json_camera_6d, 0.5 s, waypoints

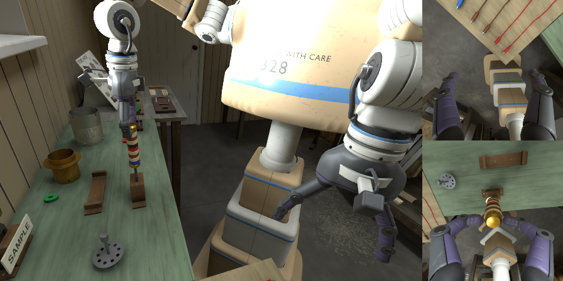R -196 -22 510, -7 87 48, -19 -49 85, 34, tips 0 -26 130, 0 25 130. L 181 141 322, -7 87 48, -89 -27 36, 126, tips 0 75 146, 0 -74 147. Base. Camera 454, 8 -87 -48
{"right": {"position": [-0.196, -0.022, 0.510], "rotation": [-0.979, 0.029, -0.200, -0.189, -0.486, 0.853], "gripper": 0.034, "thumb": [0.000, -0.026, 0.130], "index": [0.000, 0.025, 0.130]}, "left": {"position": [0.181, 0.141, 0.322], "rotation": [-0.441, 0.403, -0.802, -0.895, -0.271, 0.356], "gripper": 0.126, "thumb": [0.000, 0.075, 0.146], "index": [0.000, -0.074, 0.147]}, "base": [0.000, 0.000, 0.000]}

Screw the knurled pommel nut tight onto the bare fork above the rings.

{"right": {"position": [-0.196, -0.022, 0.510], "rotation": [-0.258, 0.449, -0.856, -0.964, -0.185, 0.193], "gripper": 0.035, "thumb": [0.000, -0.026, 0.131], "index": [0.000, 0.026, 0.130]}, "left": {"position": [0.181, 0.141, 0.322], "rotation": [-0.441, 0.403, -0.802, -0.894, -0.272, 0.355], "gripper": 0.126, "thumb": [0.000, 0.075, 0.146], "index": [0.000, -0.074, 0.147]}, "base": [0.000, 0.000, 0.000]}
